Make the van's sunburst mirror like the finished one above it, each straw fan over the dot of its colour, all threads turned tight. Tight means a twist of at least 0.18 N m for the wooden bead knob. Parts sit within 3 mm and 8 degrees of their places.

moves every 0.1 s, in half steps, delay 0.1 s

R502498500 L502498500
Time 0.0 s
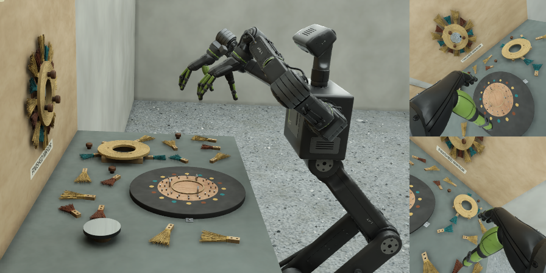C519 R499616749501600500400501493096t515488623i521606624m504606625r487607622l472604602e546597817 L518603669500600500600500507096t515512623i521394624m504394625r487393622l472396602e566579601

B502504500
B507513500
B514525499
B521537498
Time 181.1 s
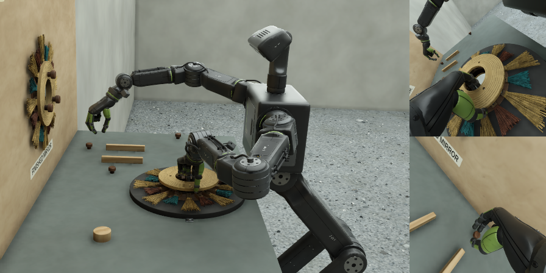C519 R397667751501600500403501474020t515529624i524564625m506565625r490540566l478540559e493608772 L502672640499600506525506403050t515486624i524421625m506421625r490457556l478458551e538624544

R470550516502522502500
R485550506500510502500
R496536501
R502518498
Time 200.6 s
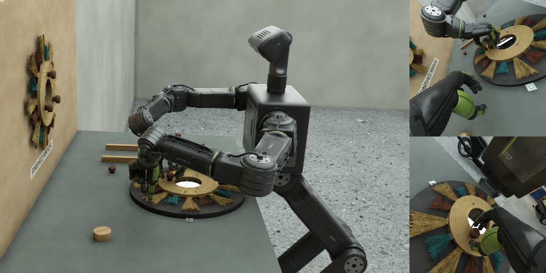C519 R481672656501600500594499533034t515523625i524572625m506571625r490540566l478539560e480619714 L469662598500600501533501405034t515478625i524429625m506429625r490460566l479461560e541621543

hold
hold
hold
hold
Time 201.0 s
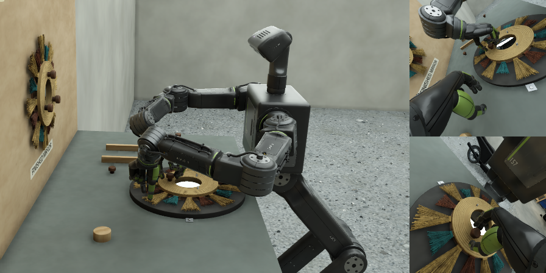C519 R481672656500600500594500535034t515523625i524572625m506571625r490540566l478539560e480619714 L468662598500600501532501405034t515478625i524429625m506429625r490460566l479461560e541621543

R502498502500504500500t500512500i500488500m500488500
R502496502498512498500
R501498504498528498500t500503499i500496500m500498500e496498518
R499500504500548500500t500504498i499499498m500501498r500500499l501500499
R499500504500578502500t502511496i498497498m500498497r500500497l501500497
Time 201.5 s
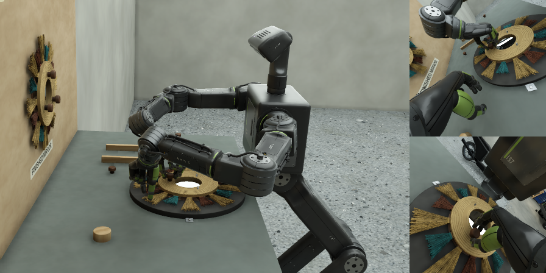C519 R481672657501600500598499521022t514528625i525566626m506566626r490540566l478539560e479619718 L469662598500600501533501405034t515478625i524429625m506429625r490460566l479461560e541621543

R502498502500604500500t502516495i498494498m500493497e496506594
R501498504500614500500t502512496m500495498r500500497
R503498504498616500500t502513496i499493498m499494498r500500497l501500497e508488608
R504498503498614500500
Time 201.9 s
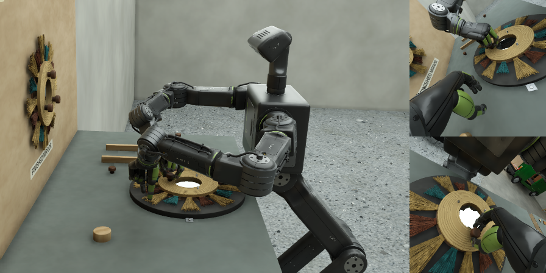C519 R481672657500600501586500449020t514531623i524567625m506565624r490540563l479539557e480618739 L468662598500600501533501405034t515478625i524429625m506429625r490460566l479461560e541621543

R504498503498608500500t503514496i499491498m500493498r500500497
R504498503498592500500r500500497l500500498e517450557
R504498501498574500500
R504498501498564500500e514434518
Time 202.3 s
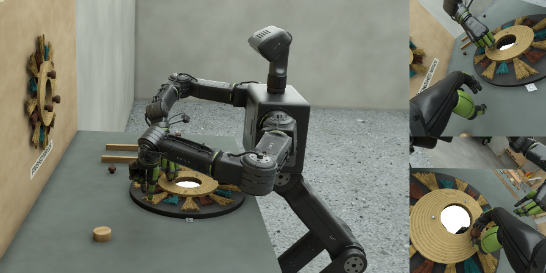C519 R481672657500600500529500404019t514531624i524566625m506564624r490540559l479539554e483609752 L469662598500600501533501405034t515478625i524429625m506429625r490460566l479461560e541620543

R504498501500562500500r500501498l500501498
R506498501500562500500e508452497
R506498501500560498500e500500500
R506500501500560498500t504516495i499493498m499495498r499501499l500501499e493538507
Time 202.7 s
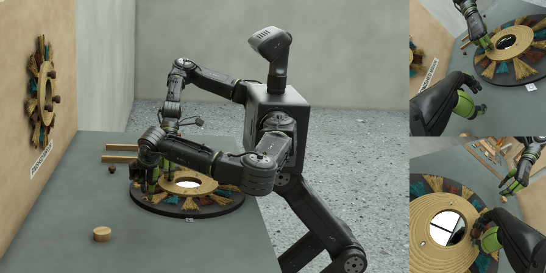C519 R481672657500600500484500401019t514530624i524565625m506564624r491541557l479540552e485600753 L468662598500600501533501405034t515478625i524429625m506429625r490460566l479461560e541620543

R504500501500566500500e488566500
R504498501500582500500e483572476
R504498499500596500500r500502499l500501499
R503500496500608500500
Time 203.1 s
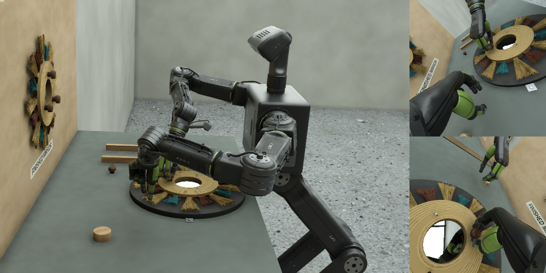C519 R482672657501600500435501424019t514531624i524565625m505564624r490541557l478541551e482612749 L468661598500600501532501405034t515478625i524429625m506429625r490460566l479461560e541620543

R503498496500614500500e482512389
R503498496500618500500
R503498496502616500500e498478379
R503498496502600500500t506515496e508446392
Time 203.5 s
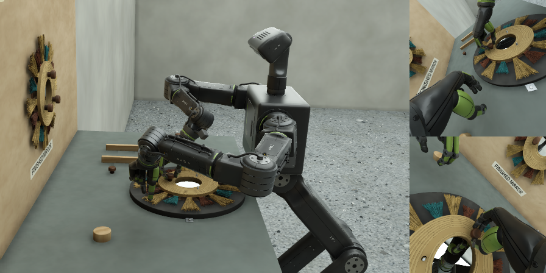C519 R482672657502600499400502497019t513531624i524565625m505565624r490543556l478542550e479612726 L469662598500600501532501405034t515478625i524429625m506429625r490460566l479461560e541621543

R502498498502578502500e510462423
R502496498502546500500
hold
R500498500
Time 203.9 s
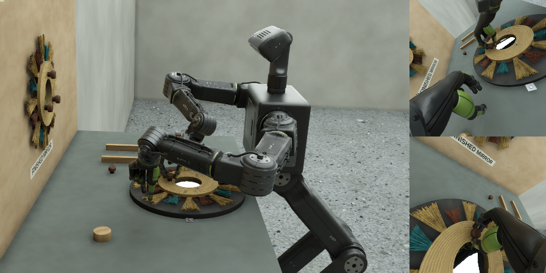C519 R482672657500600500409501542019t513531624i524565625m505565624r490543556l478542550e480607716 L469662598500600501533501405034t515478625i524429625m506429625r490460566l479461560e541621543

hold
R502498502500500500500
hold
hold
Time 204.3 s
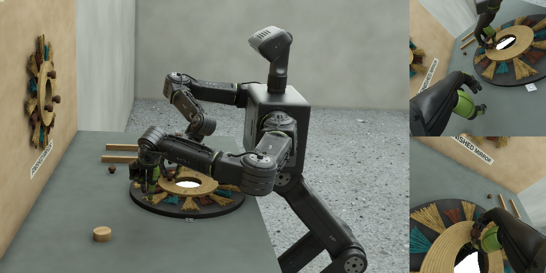C519 R482672657500600499409500542019t514531624i524565625m505565624r490543556l478542550e480607716 L469662598500600501532501405034t515478625i524429625m506429625r490460566l479461560e541621543

hold
R500498498500498500500t506513496i498493498e503490494
R500498498500492498500t503506498i499497499m500498499e504478497
R500498498500478498500t500499500i500501500m500501500e503474508
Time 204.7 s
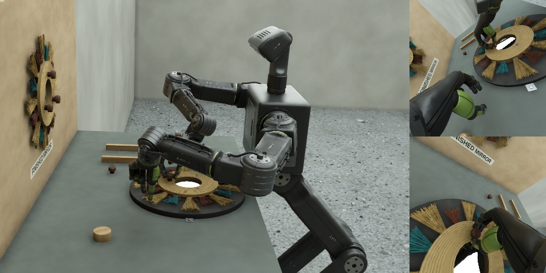C519 R482672657500600499408501540019t514531624i524566625m505565624r490543556l478542550e481605716 L469662598500600501532501405034t515478625i524429625m506429625r490460566l479461560e541621543

R500498500500462500500t500497500i501502500m500503500
R500498502502428500500t500496500i501504500m500504500
R501500504502398500500t501494500i500505500m500505500r500499502l500499501
R501498506500386500500t501494500m501504500r500498506l501498505
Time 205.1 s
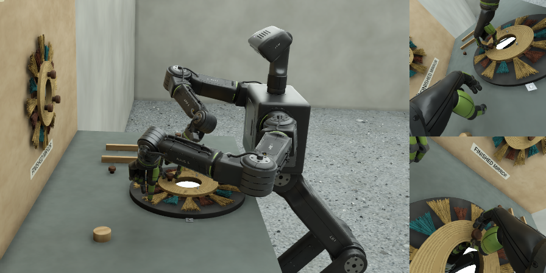C519 R482672656501600500402501480030t514525624i524570625m505570625r490542557l478541551e480602728 L468662598500600501533501405034t515478625i524429625m506429625r490460566l479461560e541621543

R501498508500384500500r500499505l500498504
R501498506500392500500r500499503l501499506e515500599
R501498504500402500500r500498504
R500498502500414500500m500500501l501500504e516486548
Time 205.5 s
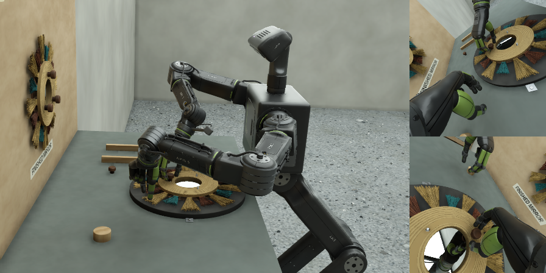C519 R482672657501600501437501422034t515522624i524571625m506572625r490541562l479539557e483601748 L468662598500600501532501405034t515478625i524429625m506429625r490460566l479461560e541620543

R498498502498428500500l500500502
R498496502498438500500r500500502
R498496502498442500500l500500501
R498496502498440500500r500501501e497526508
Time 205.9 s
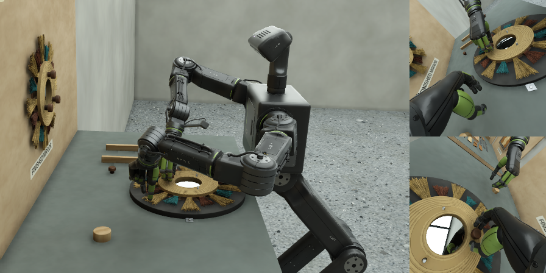C519 R481672657501600500482500402035t515522624i524571625m506572626r490539565l478539559e485599752 L469662598500600501533501405034t515478625i524429625m506429625r490460566l479461560e541620543

R500498502500438500500r500501501e491560509
R502498502500434500500
R502498502500432500500
R502498500500422502500
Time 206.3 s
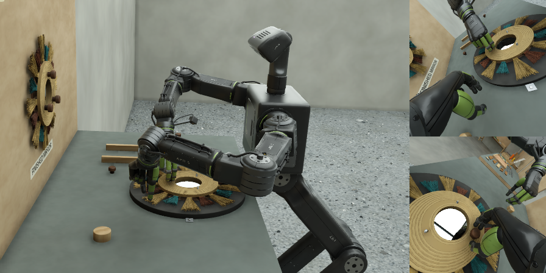C519 R481672657501600500529500404035t515522624i524571625m506572626r490540566l479539560e483611752 L468662598500600501533501405034t515478625i524429625m506429625r490460566l479461560e541621543

R502500500500408502500
R502498500500396500500e482532421
R502498500500386500500
R502498500500382500500e492508392
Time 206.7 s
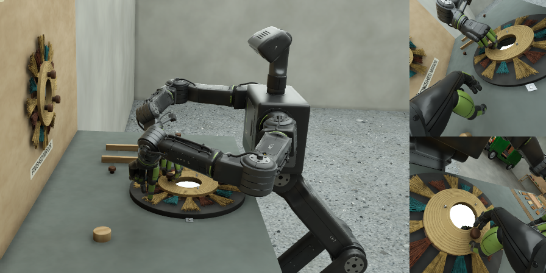C519 R481672657501600500586499449035t515522624i524571625m506572626r490540566l479539560e479619736 L468662598500600501533501405034t515478625i524429625m506429625r490460566l479461560e541621543

R502498500500382502500
R502498500500392502500e505494398
R502500502502412502500
R499498504502442502500
